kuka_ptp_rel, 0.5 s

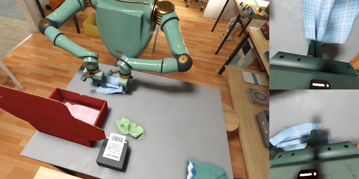R joints 85 19 -104 101 100 -89 105, 417 -43 43, 0 -1 -100, 12 -99 1, 0. L joints 77 39 -98 119 93 -95 29, 374 138 40, 1 0 -100, -99 -12 -1, 2. Torso joints 307. Base. Camera 920 361 784, -59 -17 -79, -35 93 6

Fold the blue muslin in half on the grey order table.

R: PTP_REL {A1 -1.14, A2 -1.63, A3 0.34, A4 -2.90, A5 -0.86, A6 0.82, A7 -1.28}
R: GRIP(45.1)
L: PTP_REL {A1 0.00, A2 -1.81, A3 0.06, A4 -1.53, A5 0.22, A6 -0.08, A7 0.30}
L: GRIP(0.0)
